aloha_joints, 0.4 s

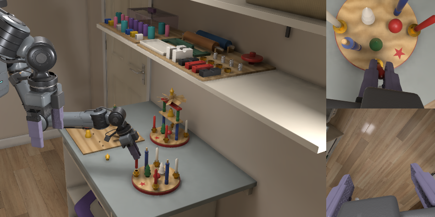R joints 141 -7 133 76 73 57 -148, 541 -374 582, 0 0 -100, 0 -100 0, 94. L joints 11 0 4 92 3 -77 -3, 584 287 138, 43 3 -90, 8 -100 0, 13. Torso joints 688. Base. Camera 1002 -1143 1043, -19 89 -41, 97 22 4
[0.196, 0.003, 0.071, 1.603, 0.059, -1.352, -0.057, 0.13, 2.468, -0.127, 2.315, 1.334, 1.279, 0.989, -2.575, 1.00, 0.688, 0.000, 0.000, 0.000]

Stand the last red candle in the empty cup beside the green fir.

[0.182, -0.001, 0.078, 1.562, 0.053, -1.289, -0.062, 0.10, 2.468, -0.128, 2.314, 1.335, 1.279, 0.989, -2.575, 1.00, 0.688, 0.000, 0.000, 0.000]
